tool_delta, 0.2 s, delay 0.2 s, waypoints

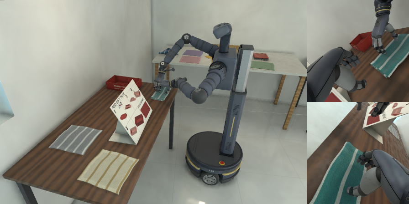R 56 874 1750, -1 100 -2, -37 -3 -93, 74, tips 15 3 124, 21 92 125, 4 92 125, -13 92 122, -28 93 108. L 68 790 1554, -30 91 30, 64 42 -64, 47, tips 15 -16 125, 21 -78 126, 4 -78 126, -13 -78 122, -28 -81 110. Base. Camera 1703, -1 50 87, 100 1 0

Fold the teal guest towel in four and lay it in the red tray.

R499500512501500498501t501500500i500500500m500499500r500500500l500500500 L500500500500500500499t500500500i500500500m500500500r500500500l500500500 B500500500
